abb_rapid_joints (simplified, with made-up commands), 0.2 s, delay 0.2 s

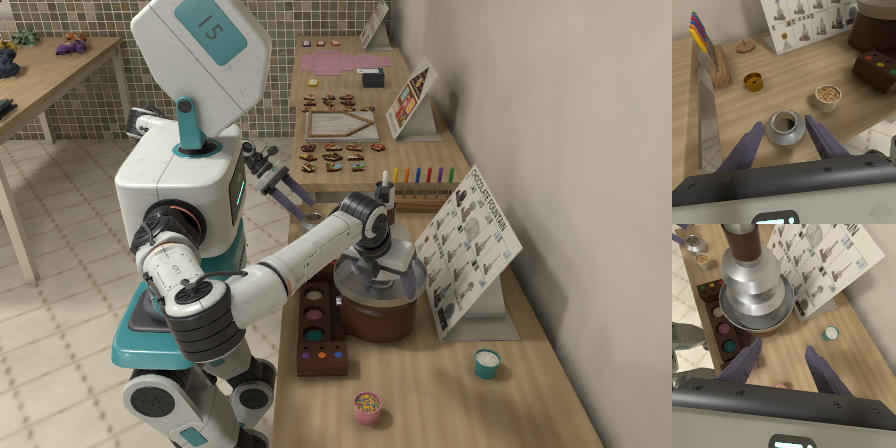R joints 121 65 -107 115 -68 65 -12, 456 -190 252, 25 43 -86, 87 -50 0, 80. L joints 94 143 -122 126 -64 32 -64, 267 450 64, 72 -25 -64, -32 -95 0, 78. Torso joints 330. Base. Camera 336 -1056 910, 1 86 -51, 100 -2 0
T_ROB_R: MoveAbsJ [120.6,65.1,-106.8,115.2,-67.8,65.2,-12.3], v10, fine, tool0;
T_ROB_R: g_MoveTo 80.3;
T_ROB_L: MoveAbsJ [94.0,143.1,-122.2,126.5,-64.0,32.0,-63.5], v10, fine, tool0;
T_ROB_L: g_MoveTo 77.9;
Set_torso [330.0];
Set_base [0.0,0.0,0.0];

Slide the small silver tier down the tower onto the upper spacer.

T_ROB_R: MoveAbsJ [120.6,65.2,-106.8,115.2,-67.9,65.2,-12.3], v10, fine, tool0;
T_ROB_L: MoveAbsJ [90.4,135.7,-125.5,125.7,-62.0,22.6,-64.1], v150, fine, tool0;
Set_base [-0.1,0.0,0.0];
